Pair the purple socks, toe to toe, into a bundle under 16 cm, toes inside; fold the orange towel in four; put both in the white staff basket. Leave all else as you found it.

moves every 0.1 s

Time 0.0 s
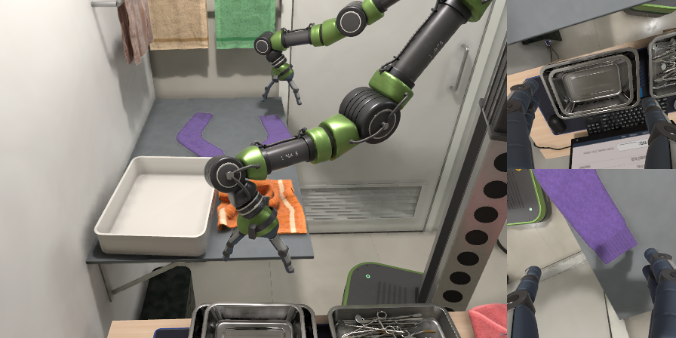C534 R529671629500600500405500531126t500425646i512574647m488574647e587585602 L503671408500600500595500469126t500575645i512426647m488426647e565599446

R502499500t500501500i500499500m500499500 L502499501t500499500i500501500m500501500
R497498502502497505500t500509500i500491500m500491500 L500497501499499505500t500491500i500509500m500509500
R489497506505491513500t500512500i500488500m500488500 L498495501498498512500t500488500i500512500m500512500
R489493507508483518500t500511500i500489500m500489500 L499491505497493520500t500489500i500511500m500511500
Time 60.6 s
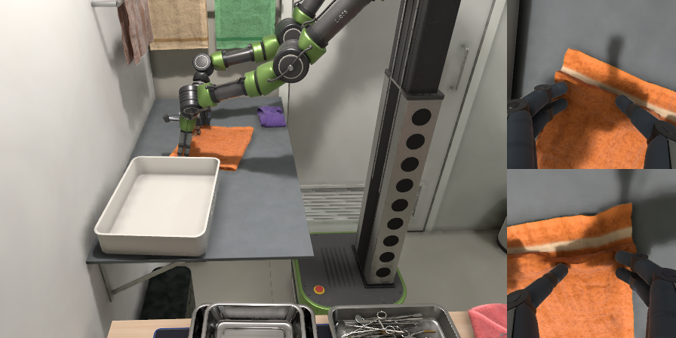C534 R450685599500600500524500597060t500461645i512538647m488538646e537604624 L438685557478598499492500600061t500540645i512462647m488462647e530596528

R508476499 L508475499
R507482498 L508482498
hold
R501496499
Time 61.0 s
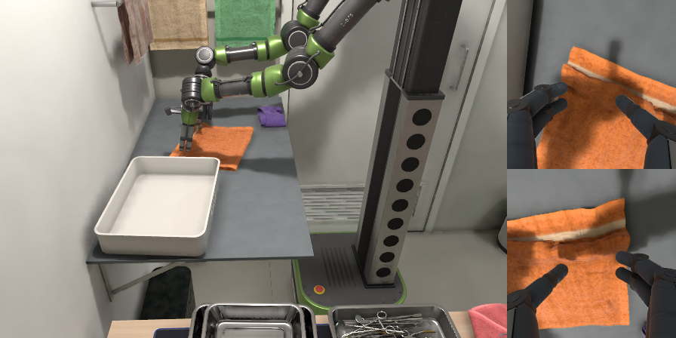C534 R452680599500600500524500597060t500461645i512538646m488538646e540606624 L440680557478597499492499600061t500540645i512462647m488462647e536601527

hold
hold
hold
hold
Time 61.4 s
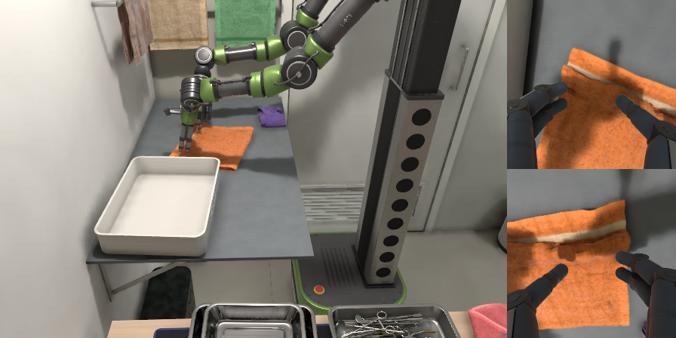C534 R451680599500600500524500597060t500461645i512538646m488538646e540606624 L439680557478598499492500600061t500540645i512462647m488462647e536601527

hold
R509499499 L509499498499502499500
R517500497 L518500496499505497500
R533501494 L535501492498509493500
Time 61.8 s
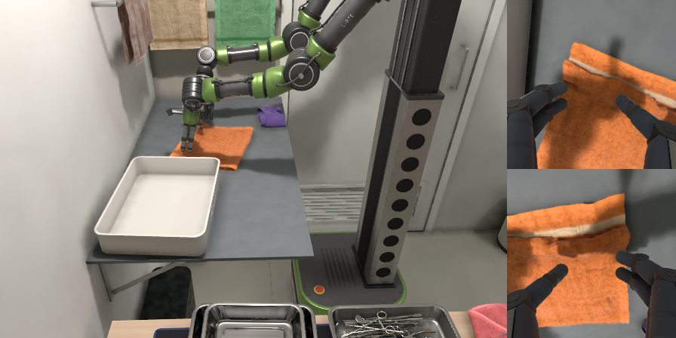C534 R454680598500600500524500597060t500461645i512538646m488538646e542607624 L443680556480598498495501600061t500540645i512462647m488462647e537602526

R547502491 L549502489499513490500
R558503490 L560502486499517487500
R561504489 L564504486499518487500
R554508490 L557508487499516488500
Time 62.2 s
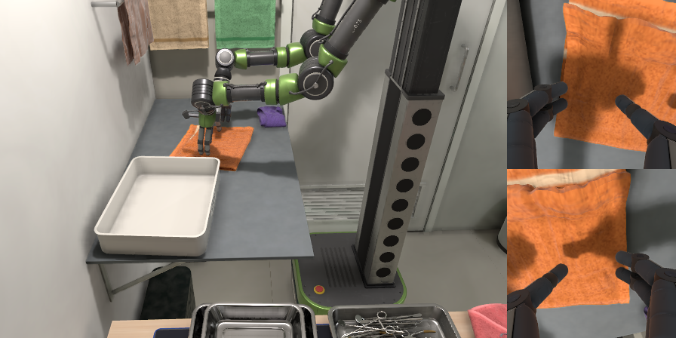C534 R473681595500600500524500597060t500461645i512538646m488538646e560615624 L462681552493600500514501599061t500540645i512462647m488462647e547608524

R543514492 L546514489500512490500
R528520494 L529520493500508494500
R517523496 L517523496
R510520497 L510520498
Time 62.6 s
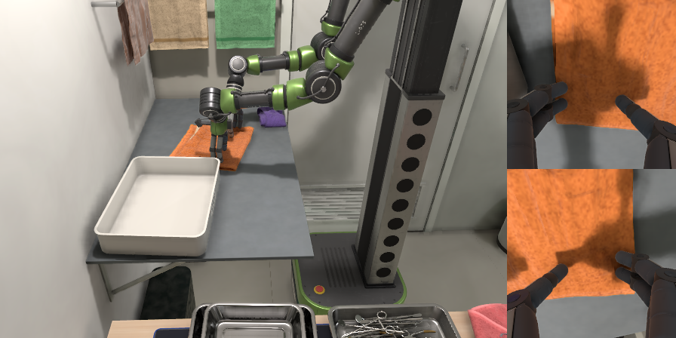C534 R482687593500600500524500597060t500461645i512538646m488538646e570617625 L472688550499600500523500597061t500540645i512462647m488462647e552610523

R510514498 L509514498500500499500
R514507497 L513507497
R519502496 L518503496
R524500494 L522500495
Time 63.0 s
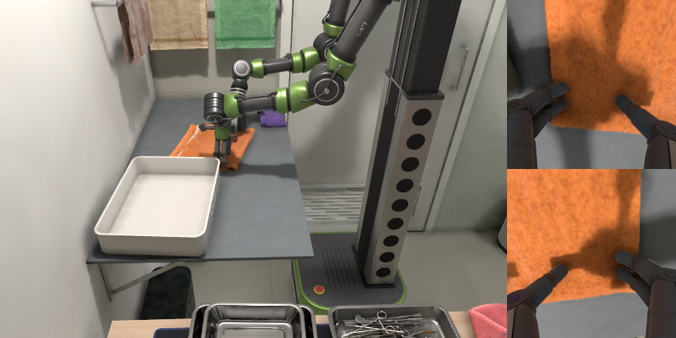C534 R486690592500600500524500597060t500461645i512538646m488538646e573618626 L476690549500600500523500597061t500540645i512462647m488462647e554611522

R527500494 L524500494
R529500493 L525500494t500499500
R528500493 L525500494
R526500493i500500501 L523500494
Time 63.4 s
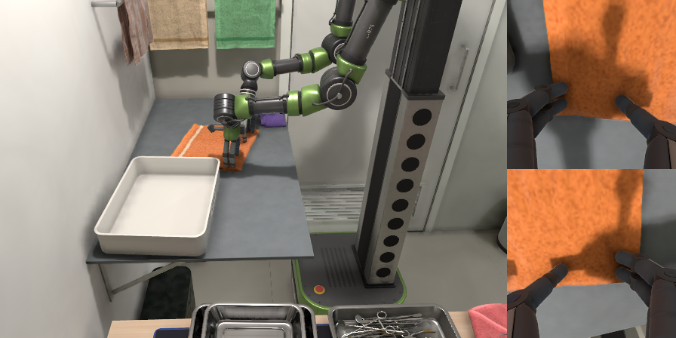C534 R495690590500600500524500597060t500461645i512538646m488538646e581618627 L484690547500600500523500597060t500539645i512462647m488462647e563614521

R524500495 L521500495
R518499496 L516500496
R512500498 L511500497
R506500499
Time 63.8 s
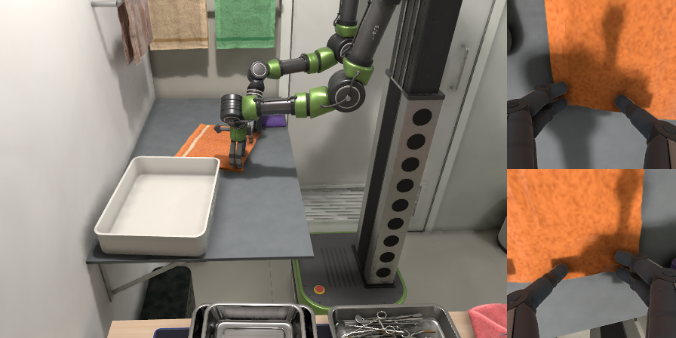C534 R500690589500600500524500597060t500461645i512538647m488538646e587619628 L488690546500600500523500597060t500539645i512462647m488462647e569616520

hold
Ri500501500
hold
Ri500502500
Ri500503500 Lt500501500i500501500
Ri500504500
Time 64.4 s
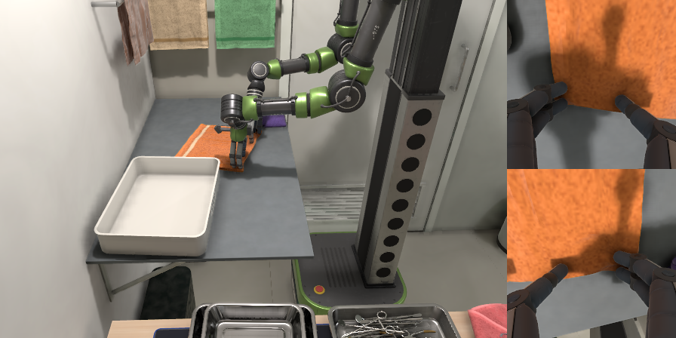C534 R501690589500600500524500597059t500461645i512536646m488538646e587619628 L489690546500600500523500597060t500539645i512462647m488462647e569616520

R501497500 L502497500
R501493500i500504500 L501493500
R497488501 L498488501
R490484503i500503500 L492483503
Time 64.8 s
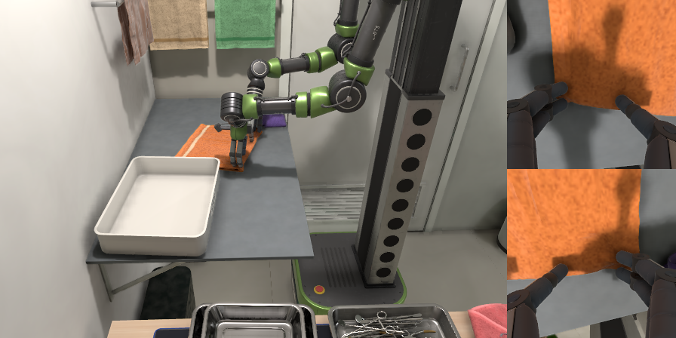C534 R501688589500600500524500597061t500461645i512539646m488538646e587619628 L489688546500600500523500597061t500539645i512462647m488462647e569616520

R479485505i500501500 L482485505
R469491508i500499500 L474491507
R468502508i500498500 L473502507
R475512506 L479511505
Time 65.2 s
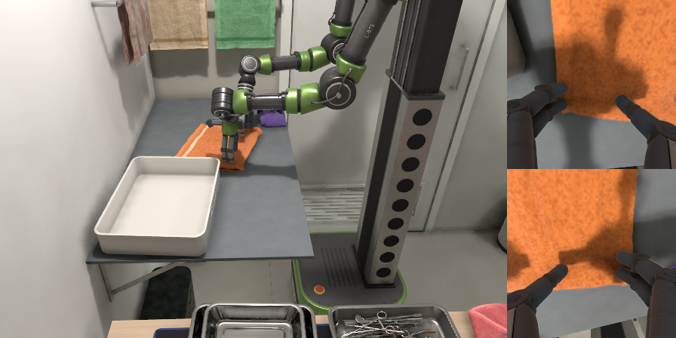C534 R491686591501600500524500597060t500461645i512539646m488538646e580618627 L481686548500600500522500597061t500539645i512462647m488462647e562614521

R487515504 L489515503
R497514501 L499513501
R507508499 L507508499
R514504497 L513503497
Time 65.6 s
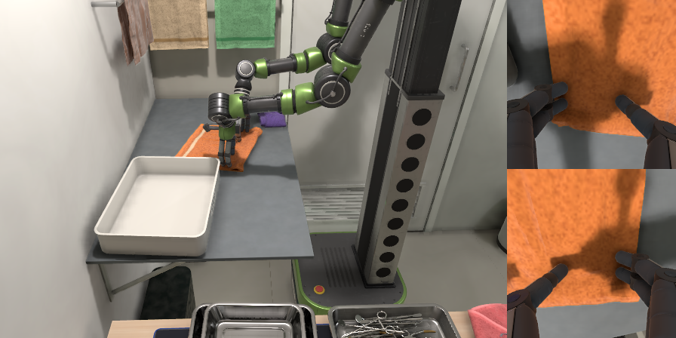C534 R489690592501600500524500597060t500461645i512538646m488538646e577618626 L479690548500600500523500597061t500539645i512462647m488462647e559613521

R520501495 L517501496
R523501494 L520500495
R524500494 L522501495t500499500i500499500
R523500495 L521501495
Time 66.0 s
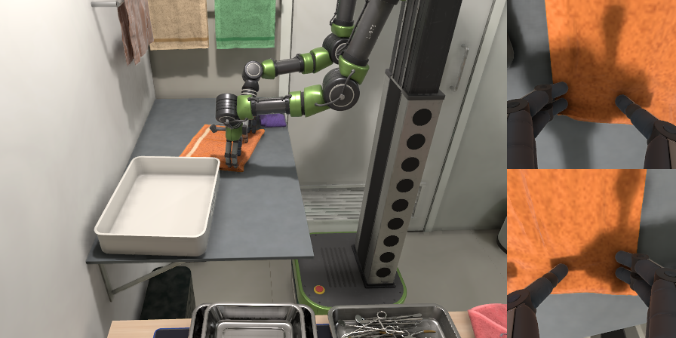C534 R496690590500600500524500597060t500461645i512538646m488538646e582618627 L486690547500600500523500597060t500539645i512462646m488462647e565615521

R520500496 L518500496
R515500497i500500501 L514500497
R509500498m500500501
L505501499
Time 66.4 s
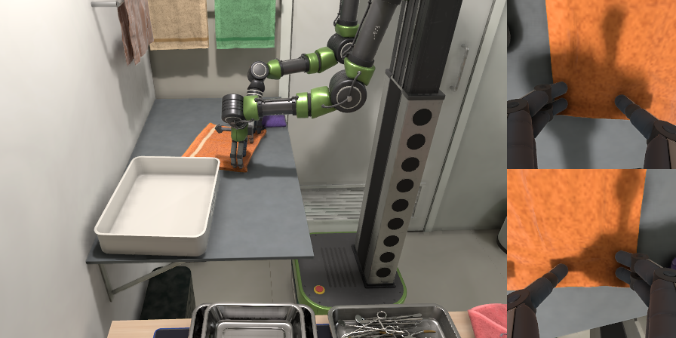C534 R501690589500600500524500597060t500461645i512538647m488538647e587619628 L489690546500600500523500597060t500539645i512462646m488462646e570616520

L502501499
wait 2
Rm500499500
L503500499
R503500499t500499500i500500499m500499499 L505500499t500501500
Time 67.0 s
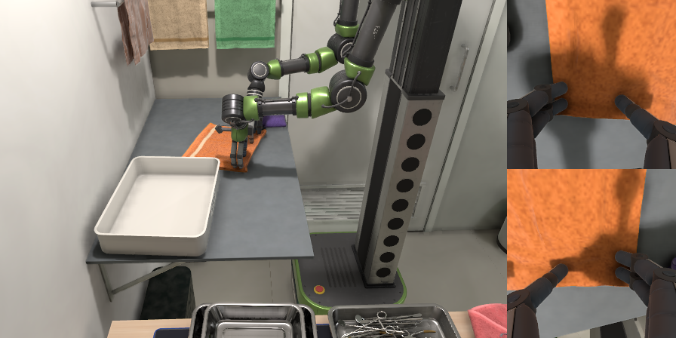C534 R501690589500600500524500597060t500461645i512538647m488538647e587619628 L489690546500600500523500597060t500539645i512462646m488462646e570616520

R504498499 L507498498
R506493498 L509494498
R505486496 L507486498
R502477491m500501500 L500477499501499501500
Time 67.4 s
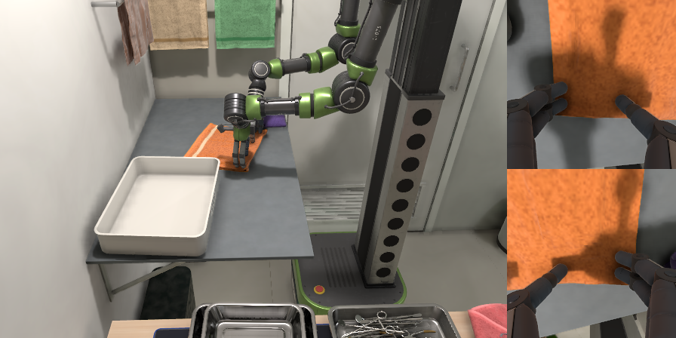C534 R502689588501600500524500597060t500460645i512538646m488537646e588619629 L491689545500600500523500597061t500539645i512462646m488462646e572617520

R498471482501500500500t500501500 L486470501502498503500
R492470467502500500500 L468470502503496505500
R487475453503500500500 L452475504503495506500
R483483441503500499500 L441483504504494507500
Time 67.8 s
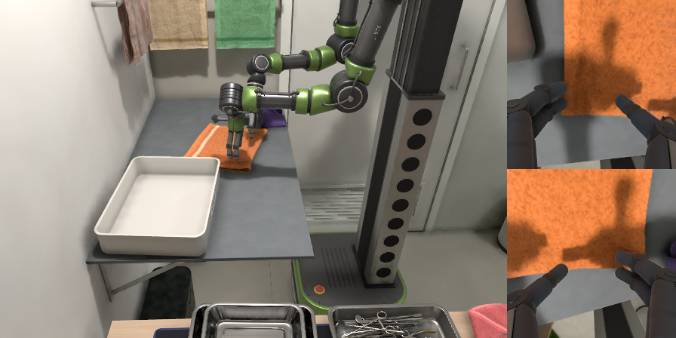C534 R501680581500600502524498597060t500461645i512538646m488538646e584619627 L486680545497600502520499598061t500540645i512462646m488462647e568616520

R483490435503500499500 L435490505504494507500
R483495432502500499500 L433495505504494507500
R483499432502500499500 L434499505504494508500
R484502434502500500500 L438502505505494508500
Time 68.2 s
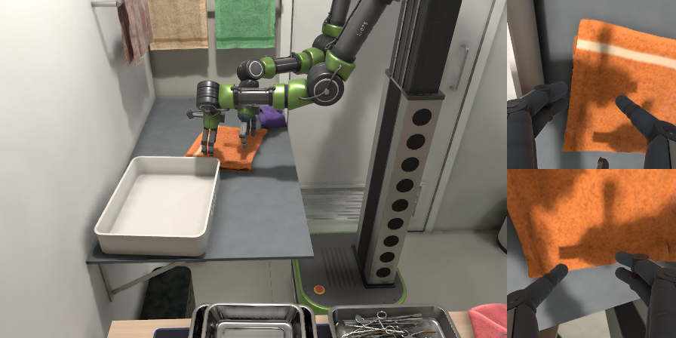C534 R495677560502600506524494597060t500461645i512538646m488538646e570617618 L464677547489599506513496599061t500540645i512462646m488462647e551610521

R485504440502499500500 L447504505505494507500
R489505452502499500500 L462504503504495506500
R492504467 L478503502
R497502483 L491502501
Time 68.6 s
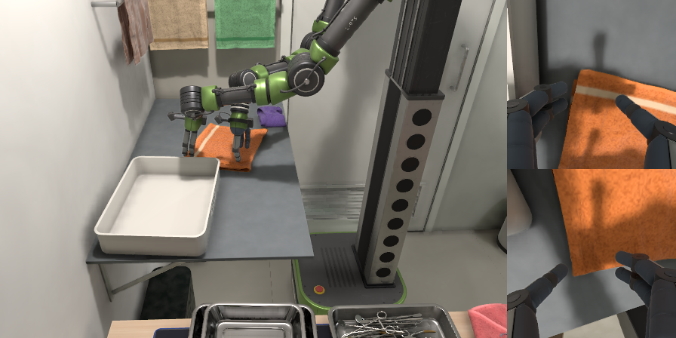C534 R489679539502600509523491597060t500461645i512538646m488538646e559612606 L445679548481598510507491599061t500540645i512462646m488462647e539603521

hold
hold
R501499501 L501498502
hold
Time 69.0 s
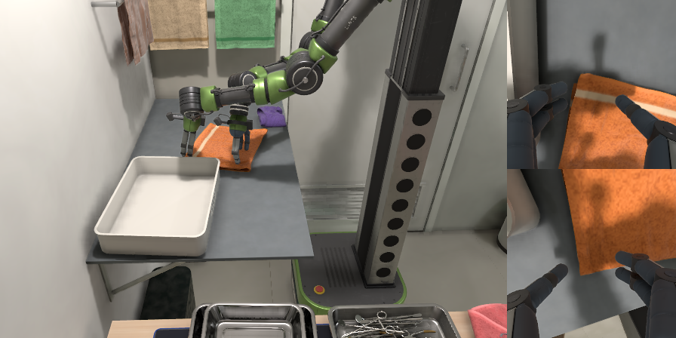C534 R489679538502600509523491597060t500461645i512538646m488538646e559611605 L445679548480597510507491599061t500540645i512462646m488462647e538603521

hold
hold
hold
R500500501 L501499501
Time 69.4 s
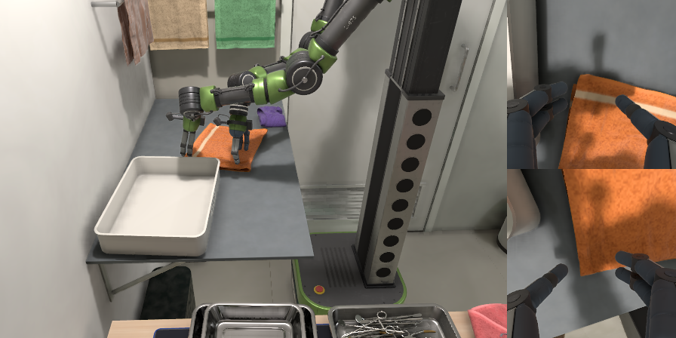C534 R489679538502600509523491597060t500461645i512538646m488538646e558611605 L444679548480597510507491599061t500540645i512462646m488462647e538602521

hold
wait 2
R503504501t500498500i500502500m500502500 L503504500500501500500t500502500i500498500m500498500
R504509501 L505509500500502499500
R507518502 L509518499499505498500
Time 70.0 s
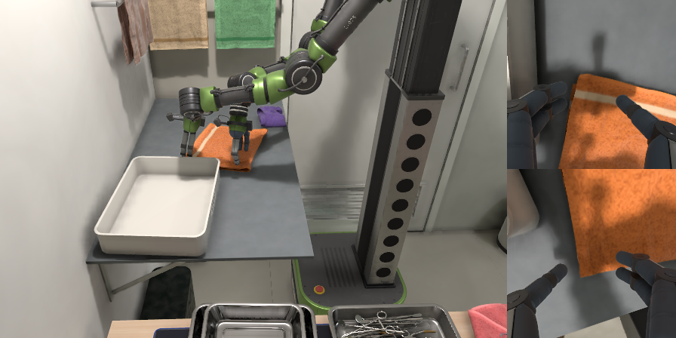C534 R489681538502600509523491597062t500460645i512539646m488539646e558611605 L445681549481598511508491599063t500541645i512461646m488461647e537602521

R509524502 L511523499499506496500
R509526502 L511526499499506496500
R507524502 L508523500500505497500
R504517501 L506517500
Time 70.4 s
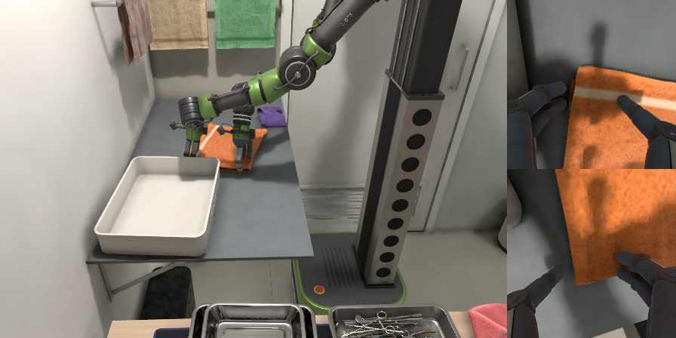C534 R492689538502600509523491597063t500459645i512540646m488539646e559611605 L448689548485598511514491599064t500541645i512460646m488460646e532598521

R502511501t500504500i500496500m500496500 L503511500t500496500i500504500m500504500
R502505502t500508499i500494500m500494500 L503505502t500492499i500506499m500506499
R502504504t500518497i500486499m500486499 L503504504t500481497i500514498m500514499
R502504506t500528492i500478496m500478496 L504504506t500472493i500521496m500523497
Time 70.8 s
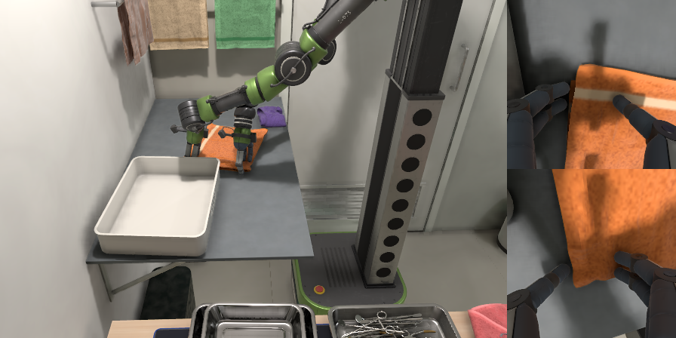C534 R492691538502600509523491597051t500467645i512535646m488535646e559611604 L448691548485598510515492598052t500533644i512466646m488461645e529596521

R502503507t500533488i500472493m500472493 L504504508t500472491i500523495m500528495
R501502506t500526489i500473492m500472492 L504503508t500476490i500522494m500528493
R502502506t500517494i500479494m500477494 L503501507t500483493i500518495m500522494
R502501505t500508499i500486497m500485497 L503499506t500492499i500511498m500513498
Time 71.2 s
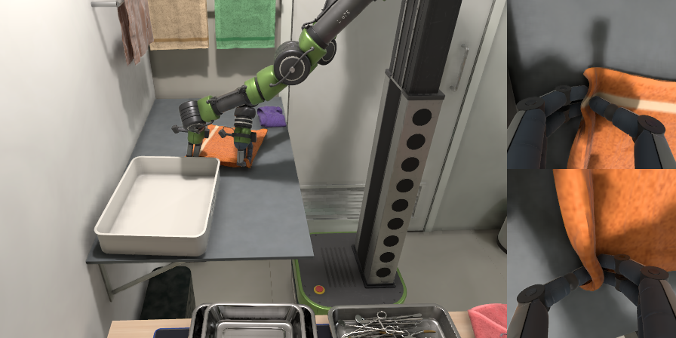C534 R492692541502600509523491597004t500493636i512514642m488515642e560612606 L449692550486598511515491598001t500506637i512489641m488488641e529596522

R503501505 L503499505t500497502i500505501m500507501
R503502506t500510497i500487496m500486496 L503500506500500500500t500501503i500502501m500503501
R503503507t500513495i500486495m500485495 L503501506t500498501i500505500m500507499
R503504508t500517492i500483493m500482493 L503502507t500490496i500512496m500514496
